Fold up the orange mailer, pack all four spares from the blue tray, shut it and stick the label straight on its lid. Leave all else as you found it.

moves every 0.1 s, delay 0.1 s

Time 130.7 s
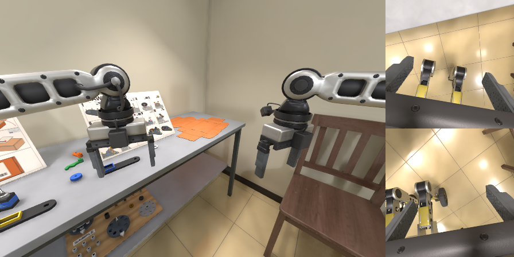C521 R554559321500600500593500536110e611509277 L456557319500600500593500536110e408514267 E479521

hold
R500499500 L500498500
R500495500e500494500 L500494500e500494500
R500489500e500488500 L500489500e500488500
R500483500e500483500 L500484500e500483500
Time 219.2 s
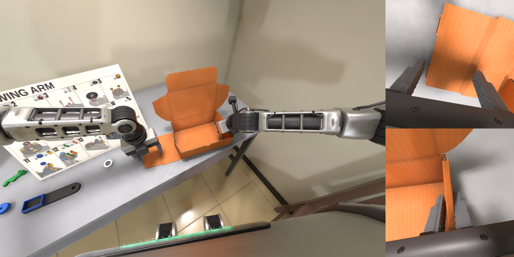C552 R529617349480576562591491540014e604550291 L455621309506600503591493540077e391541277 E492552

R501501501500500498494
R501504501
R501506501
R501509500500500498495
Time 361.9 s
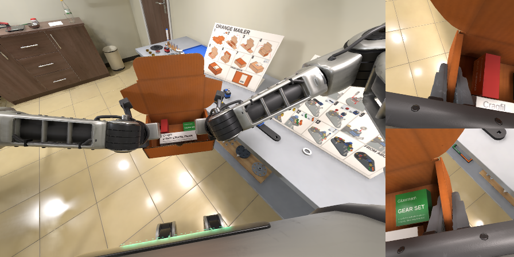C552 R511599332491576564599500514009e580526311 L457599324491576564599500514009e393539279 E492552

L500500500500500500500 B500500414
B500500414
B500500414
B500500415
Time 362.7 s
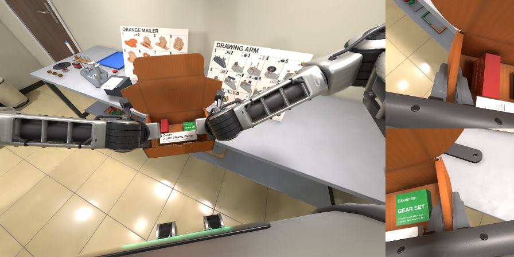C552 R511599332491577564599500514009e580526311 L457599324491577564599500514009e392539278 E492552

B500500425
B500500429
L499500500 B500500433
B500500438
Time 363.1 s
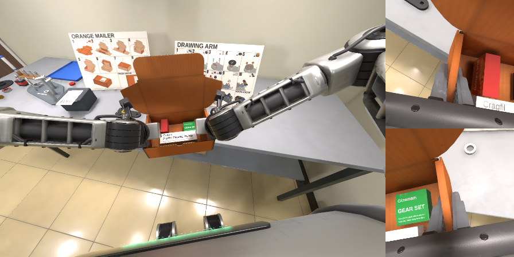C552 R511599332491577564599500514009e580526311 L457599324491577564599500514009e392539278 E492552

B500500443
B500500449
B500500454
R499499500 B500500460
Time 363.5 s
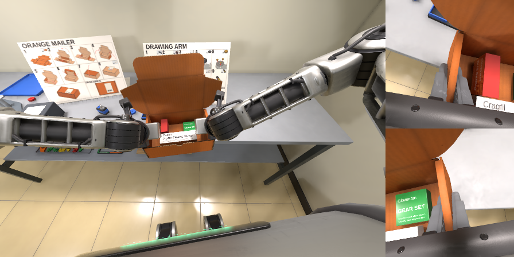C552 R511599332491577564599500514009e580526311 L457599324491577564599499514009e392539278 E492552

L499500500 B500500467
B500500473
B500500480
L499500499 B500500487
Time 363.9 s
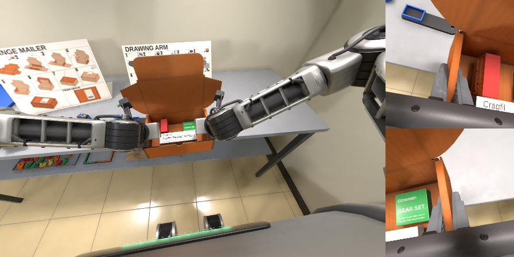C552 R511599332491577564599500515009e580526311 L457599324491577564599499515009e392539278 E492552

R499499499499499501500 B500500494
hold
L499500500500500501500
hold
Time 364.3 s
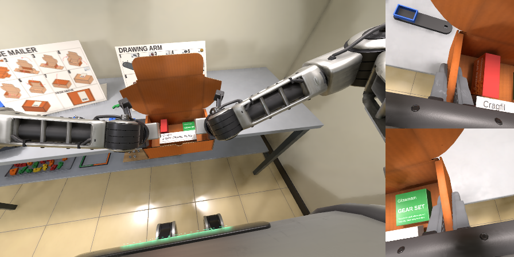C552 R511599332491577564599500515009e580526311 L457599324491577563599499515009e392539278 E492552

R500499500
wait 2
R501500506499500501500 L501501507500500500500
R501501513 L501501514
R502502519 L502503519
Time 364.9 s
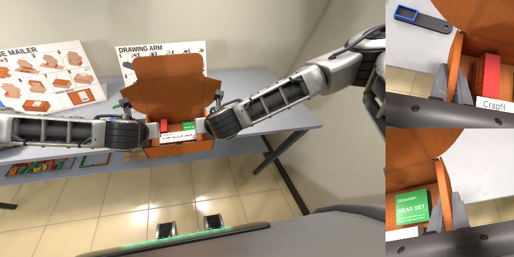C552 R511599333491577563599500515009e580526311 L457599325491577563599499515009e392539279 E492552

R502504522 L502504522
R503506524 L503507525
R503508525500501501500e498501501 L503509527e511501509
R502511527 L502512528
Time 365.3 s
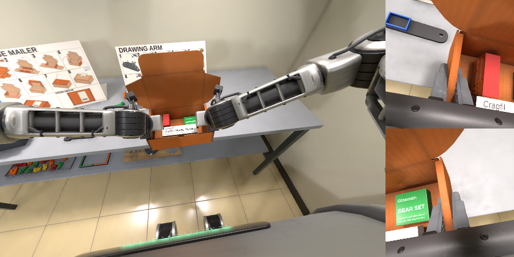C552 R512601342490577563599500515009e582526310 L457601334491577563599499515009e395540281 E492552

R502512528 L502513529
R503514527 L503515528500500500500
R503515525 L502515526
R501515518 L501516519
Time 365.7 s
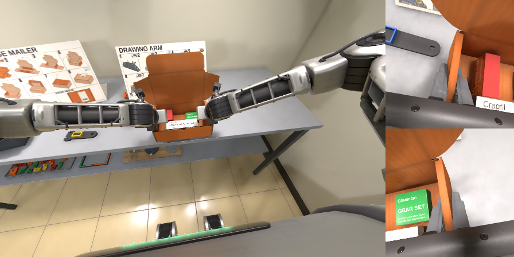C552 R513607354491577563599500514009e580529311 L459606346491577563599499514009e400542284 E492552

R500515510e494508502 L500516510
R500514503e494507502 L500515504501500501500e505505502
R500512500 L500513500
R500509499 L500510500
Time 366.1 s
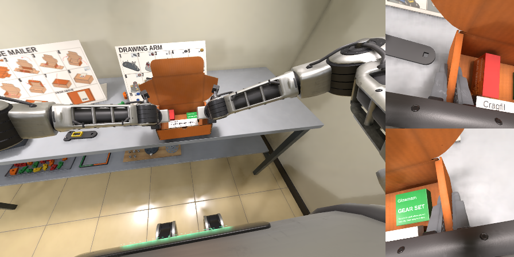C552 R513614360491577563599500514009e578532311 L459613352491577563599499514009e404545286 E492552

R500507499 L500508500
R500505499 L500506500
R500504499500500500515 L500504500500500500515
hold
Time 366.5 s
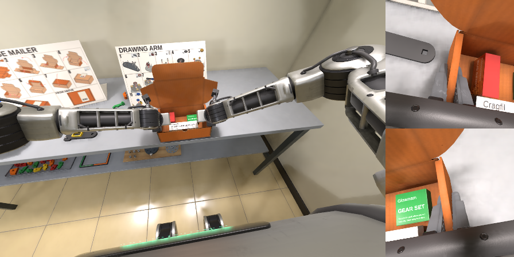C552 R513617360491577564599500514009e577535312 L459617352491577564599500514009e404547286 E492552

hold
hold
hold
hold
hold
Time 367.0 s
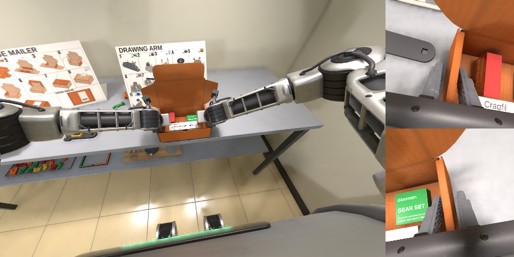C552 R513618359491577563599500514024e577535312 L459617352491577563599499514024e405548286 E492552

hold
R501481491 L501480490
R503461481500500500503e515476496 L502460480500500500503
R503451476e516469494 L503450475e491486496
R503455478500499500508e515471493 L502453477500502500508e485474495
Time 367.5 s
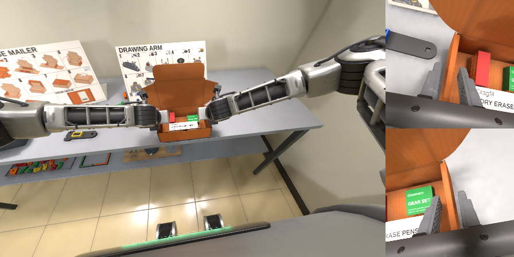C552 R514607354491577564599500514027e580530311 L460607346492577564599499514027e402544285 E492552

R504462486498494498500 L493465484500508500500e480473489
R506468494496488497500 L485477492500515500500e472478479
R507474500495484496500 L481485498500518500500
R508478503495483496500 L480487501500519500500
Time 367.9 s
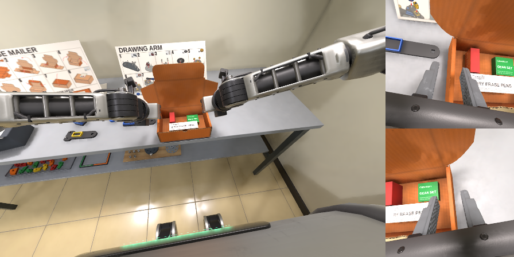C552 R516591349486579559597498526035e587518307 L456593341501577564600499499035e393535280 E492552

R508480505495482496500 L481489503500519499500
R507479506495482496500 L481489505500519499500
R507479506496483496500 L481489506500519499500
R507480507496483496500 L482488507501520499500
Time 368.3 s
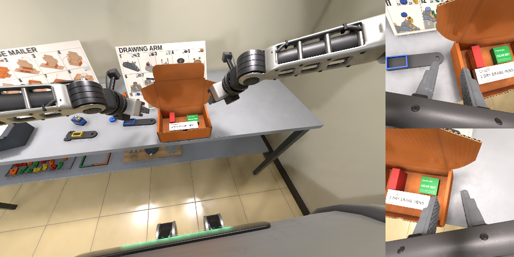C552 R520583351476584549586495550035e594511300 L448588342520576561596498471035e382530267 E492552

R506482508496482496500 L484488509501520499500
R505482509496482496500 L485488510501519499500
R505484509496482496500 L487488511501519499500
R505485510496482496500e497497501 L488489512501519499500
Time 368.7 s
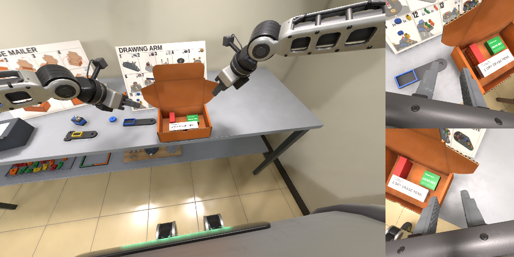C552 R522575355470588537570494571035e597507297 L441583346537575554584497446035e378526260 E492552

R504487511496482496500 L491489513501520499500
R503488511497482496500 L494491512501520499500
R503490511497482496500 L496492512501520499500
R502491512497482495500 L498492513501520499500
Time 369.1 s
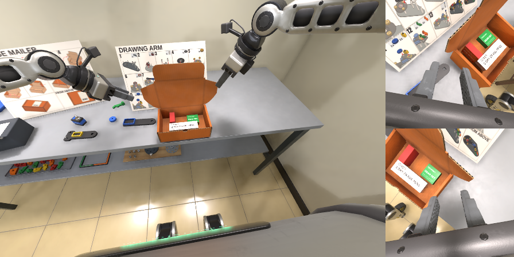C552 R524569359467591524549495587035e596507299 L437578351553574542565497424035e379528262 E492552

R501494513497482495500 L499493513501520499500e514504521
R500496513497482495500 L501496513501519499500
R499498513497482495500 L503498512501519500500
R498500513497482495500 L505501511501519500500
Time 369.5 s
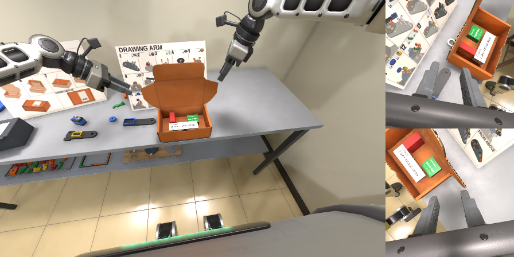C552 R524566365469595511524497597035e589509303 L437576357564572526541497409035e384530271 E492552

R497502513497483495500 L506503510501519500500
R496503513498483494500e469503514 L507505509501518500500
R494506512498482494500e466504513 L505504505500511500500
R494506511498483495500 L502502502500504500500
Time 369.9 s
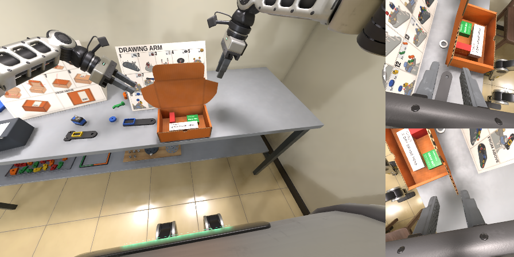C552 R523567370476597499498500600035e577511309 L440577361569572509515498401035e396533283 E492552

R496505506499490497500
hold
hold
hold
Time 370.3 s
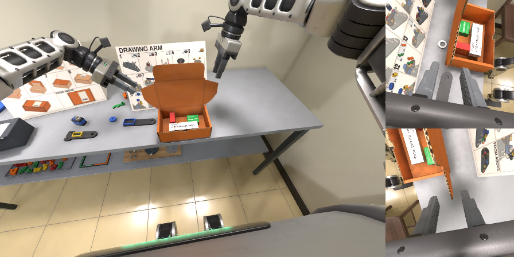C552 R521569373480598495486502599035e568514313 L440578361569572508514498401035e399534284 E492552

hold
hold
R496516500500500500493 L512512501500500500494
R493532499500500500485 L524525502500500500485
R492537498 L527528503
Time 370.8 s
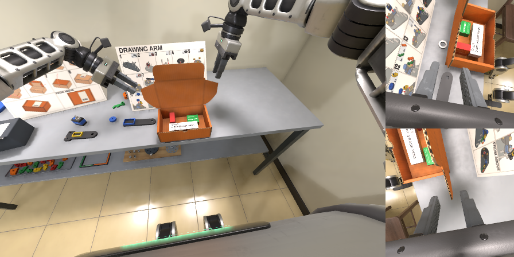C552 R521571373480598495486502599028e568515313 L441579361569572508514498401028e399534285 E492552

R494529499 L521522503
R496516499 L512512502
hold
R500500500 L500500500
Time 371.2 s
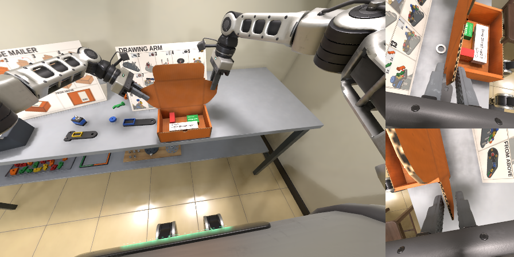C552 R518584372480598495486502599020e567521314 L450589362569572508514498401020e403539287 E492552

R500500500500500500480 L499500499500500500480
R500500500
hold
hold
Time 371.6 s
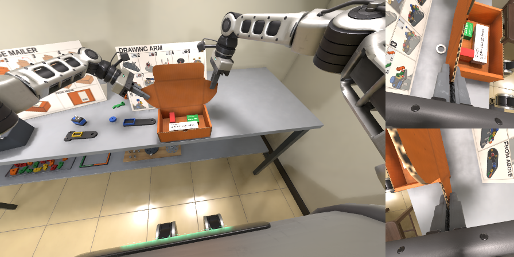C552 R518584372480598495486502599003e567521314 L450589362569572508514498401002e403539287 E492552

R500500499500501500500e501496499 L500500500501498500500
R500500497501508500500e509492497 L501501498502492500500e482495489
R500501494503515501500 L502501495503485500500
R499501491504519501500 L503501492503481500500
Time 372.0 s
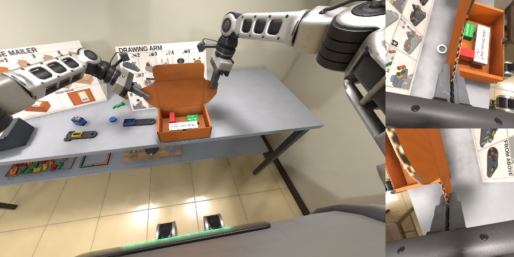C552 R518584371479598497491501600002e569519313 L450589362568572512519499402002e400538285 E492552

R499501491503520501500 L503501492503480500500
R499501492502519501500 L504501492503480500500
R498501493502519502500e510489494 L504502493503481500500
R498501493502520502500 L504502494502481499500
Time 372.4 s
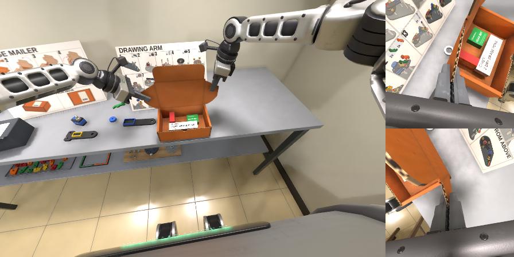C552 R518584368479597508518496598002e577515311 L451589359561571535546504412002e388535275 E492552

R497501493502520502500e504494498 L504502494502481499500e496476496
R497501494501518501500e504491496 L504502495501483499500e501473499
R497501495501516501500e500490498 L505502495501485499500e503484500
R497501496501516501500e499491498 L505502495500485499500e499503499
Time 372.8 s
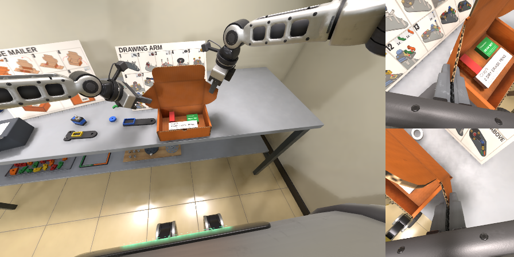C552 R517584365480596517545494589002e579511309 L453589356550568554569507428002e385526272 E492552

R497501495501517502500e499492498 L506503495500484499500e497521496
R496501495501518502500 L506503496501482499500
R496501495501518502500 L506503497501481498500
R496501495501519502500e500501500 L506503497501481498500
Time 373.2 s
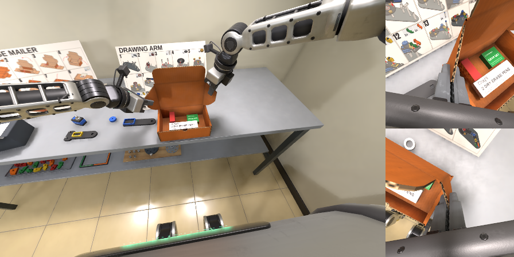C552 R517584363483596524566493575002e579507308 L455589354536566566584507447002e384532271 E492552

R495501495501520502500 L506503498501481498500
R495501496501520503500 L506502498502481498500
R495501496501519503500 L506502499502481498500
R495501496501519503500e496501502 L507502499502480497500
